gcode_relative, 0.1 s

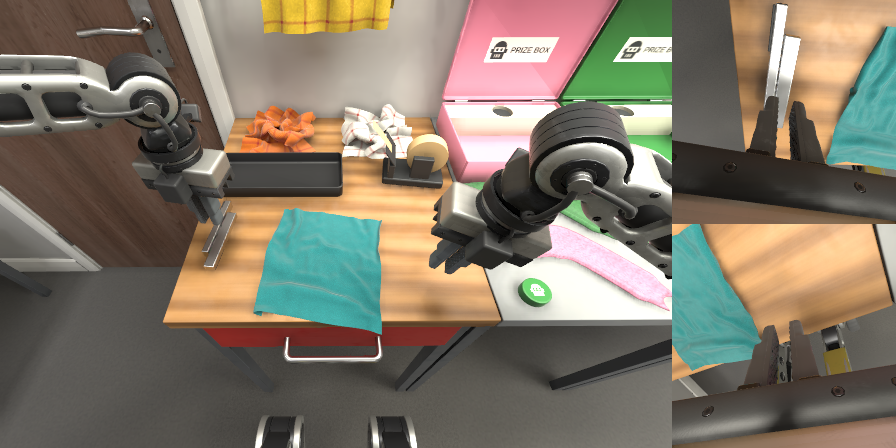R 328 -150 891, 9 21 -97, -26 -94 -23, 13. L 424 206 876, 0 0 -100, -18 -98 0, 13. Base. Head 0 52. Camera 115 0 1248, 62 0 -79, 0 -100 0

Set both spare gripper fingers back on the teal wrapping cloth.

T1 G91 G1 X-0.3 Y-0.8 Z0.0 A-0.1 B0.4 C-0.7 S12.7
T2 G91 G1 X0.8 Y-0.1 Z0.0 A-0.2 B0.2 C0.7 S12.7
